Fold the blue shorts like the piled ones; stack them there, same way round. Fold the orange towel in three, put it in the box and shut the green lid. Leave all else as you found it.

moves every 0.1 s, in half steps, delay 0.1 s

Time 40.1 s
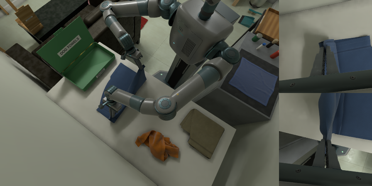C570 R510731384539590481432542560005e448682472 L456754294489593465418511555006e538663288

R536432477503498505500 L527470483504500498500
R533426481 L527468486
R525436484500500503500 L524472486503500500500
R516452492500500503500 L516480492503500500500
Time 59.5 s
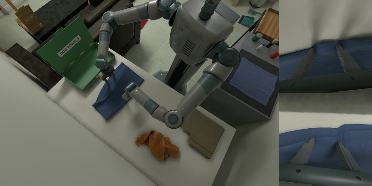C570 R445777374511599491567500574064e451694463 L484777339490599509433499426064e555691280

R503500500500500500497 L503502500500500500497
hold
L503500500500500500497
R503498500499500502497
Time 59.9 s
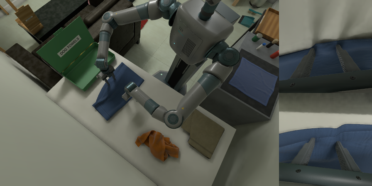C570 R445777374511599491567500574061e451694463 L484777339489599508433499426058e555691280

L503500500503500500497
R502498501500500500497
R502498501500500500500 L504502501500500500497
R501498498500500500497 L504502501500500500500
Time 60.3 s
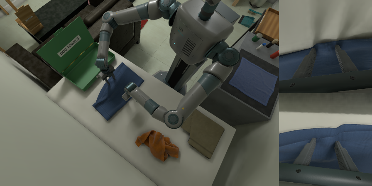C570 R445777374511599491567500574055e451694463 L484777339489599509433500426053e555691280

L504502501500500500497
R501500498500500500497
L503500500501500498497
R503498500500500500497
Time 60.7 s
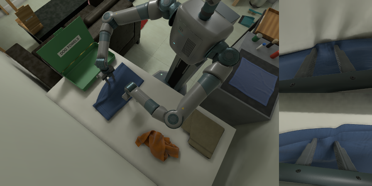C570 R445777374511599491567500574049e451694463 L484777339489599509433499426047e555691280

R503498500 L504500501500500500497
R503498500499500502497 L504502501
L504502501500500500497
R503498500499500502497
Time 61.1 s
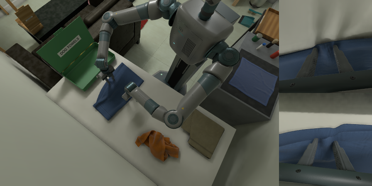C570 R445777374511599491567500574044e451694463 L484777339489599508433499426042e555691280

L504500501501500498497
R501500498500500500497
L503500500503500500497
R503498500500500500497
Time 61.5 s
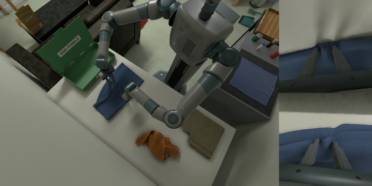C570 R445777374511599490567500574038e451694464 L484777339490599509433499426037e555691280

R503498500 L503502500500500500497
R503498500500500500497
L504502501500500500497
R502500501502500501497
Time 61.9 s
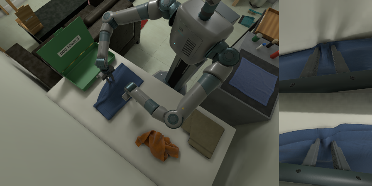C570 R445777374511599490567500574032e451694463 L484777339489599509433499426032e555691280

L504502501500500500497
R501500498500500500497
L504500501500500500497
R501498498500500500497
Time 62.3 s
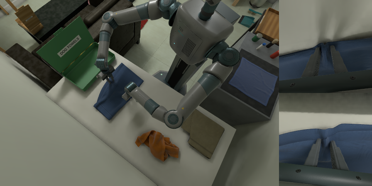C570 R445777374511599491567500574027e451694463 L484777339489599508433499426027e555691280

R503498500 L503500500501500498497
R503498500499500502497
L503502500500500500497
R502500501500500500497
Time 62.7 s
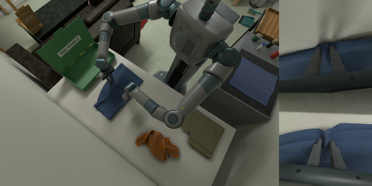C570 R445777374511599491567500574022e451694463 L484777339490599509433500426022e555691280

L504502501500500500497
R503500500500500500497
L503500500502500501497
R503500500500500500497
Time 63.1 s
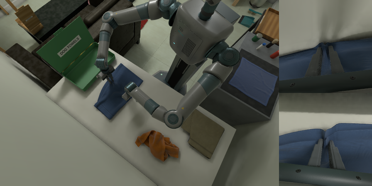C570 R445777374511599490567500574018e451694463 L484777339490599509433499426018e555691280

L503500500500500500497
hold
L503502500501500498497
hold
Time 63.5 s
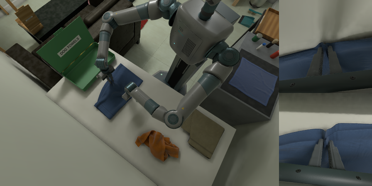C570 R445777374511599491567500574016e451694463 L484777339489599509433499426013e555691280

L503502500500500500497
hold
L504500501500500500497
hold
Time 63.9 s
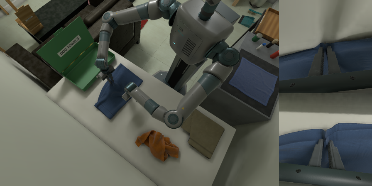C570 R445777374511599490567500574016e451694463 L484777339490599509433499426008e555691280

hold
L503502500
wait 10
R502500501500500503492
R502500501500500503492
R502500501500502500493
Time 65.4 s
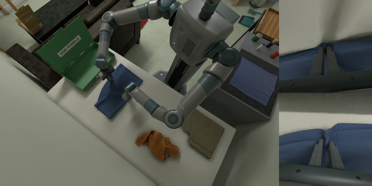C570 R445777374511599491567500575014e451694463 L484777339490599509433500426008e555691280

R500500500500502500500
hold
hold
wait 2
R503486500 L503486500
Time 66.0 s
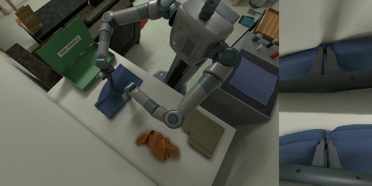C570 R445777374511599490567500574008e451694463 L484777339490599509433500426008e555691280

R502470501 L503470500
R500448500 L503450500
R502434501 L504434498
R503424500 L506426499
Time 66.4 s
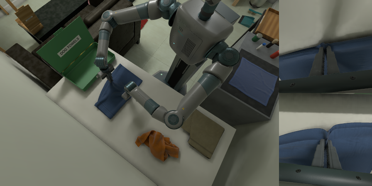C570 R445772374510599490567500574008e450693464 L484773339490599509433500426008e555689279

R503422500 L506424499
R502426501 L506428499e493454489
R502434501 L503434500
R502446501 L503444500
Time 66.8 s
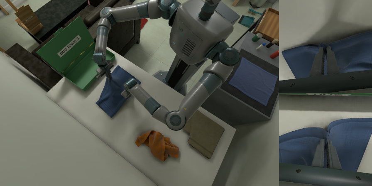C570 R445760374510599490567500574008e449687465 L484761339489599509433500426008e554683277

R503458500 L503458500
R503472500 L503472500
hold
hold
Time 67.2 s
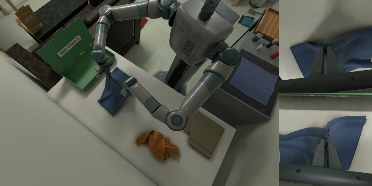C570 R445754374510599490567500574008e448684466 L484754339490599509433500426008e554677276

hold
hold
R503476500 L504478498
R503452500 L504454498
R503424500e489460494 L504426498
